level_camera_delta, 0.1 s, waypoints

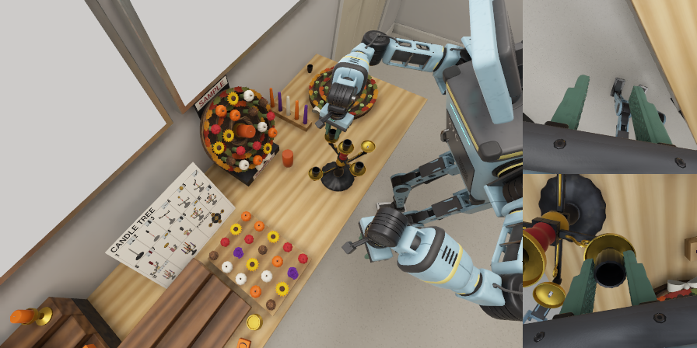R 186 884 627, 0 100 0, -79 0 62, 30. L 226 843 179, 0 100 0, -13 0 99, 44. Base. Camera 1113, -9 88 46, 99 11 0

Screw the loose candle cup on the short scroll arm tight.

R500500500500580500470 L500499500 B500500500
